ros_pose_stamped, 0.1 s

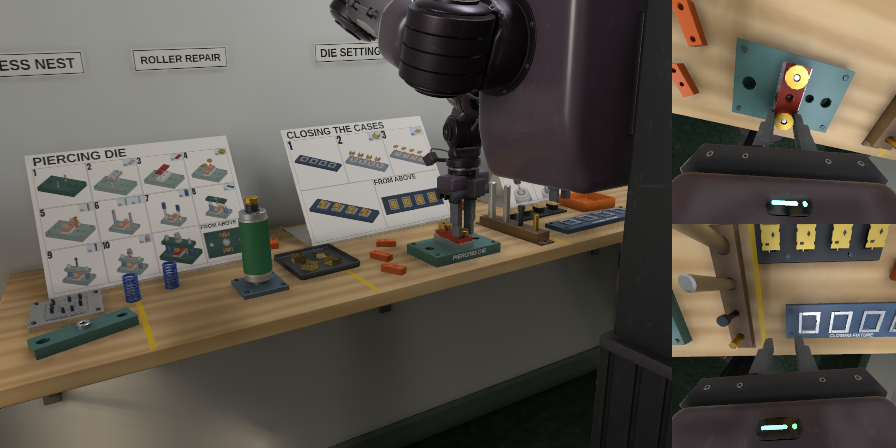R 405 -361 92, 0 0 -100, 7 -100 0, 30. L 397 -70 61, -1 0 -100, 17 -99 0, 26. Base. Camera -466 633 399, 87 -41 -28, -44 -90 -5
right_pose: {position: {x: 0.4051, y: -0.3607, z: 0.0918}, orientation: {x: -0.999, y: -0.034, z: 0.000, w: 0.002}}
right_gripper: {position: 0.0303}
left_pose: {position: {x: 0.3968, y: -0.0698, z: 0.0612}, orientation: {x: -0.997, y: -0.083, z: 0.004, w: 0.002}}
left_gripper: {position: 0.0262}
base: {forward: 0.0000, left: 0.0000, turn_left: 0.000}

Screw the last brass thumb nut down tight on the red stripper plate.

right_pose: {position: {x: 0.4050, y: -0.3612, z: 0.0915}, orientation: {x: -0.999, y: -0.034, z: 0.000, w: 0.002}}
left_pose: {position: {x: 0.3978, y: -0.0708, z: 0.0615}, orientation: {x: -0.985, y: 0.173, z: 0.002, w: -0.001}}
left_gripper: {position: 0.0002}
base: {forward: 0.0002, left: 0.0001, turn_left: 0.000}
